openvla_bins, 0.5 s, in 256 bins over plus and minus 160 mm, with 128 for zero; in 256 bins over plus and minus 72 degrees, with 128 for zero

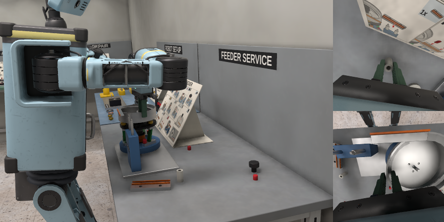R -94 11 1247, 5 96 26, -42 -22 88, 15. L -123 69 1663, 7 97 24, 39 20 -90, 21. Base. Camera 494, -6 -97 -24

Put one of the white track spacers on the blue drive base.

128 124 126 128 128 128 36 127 124 126 128 128 128 0 128 128 128
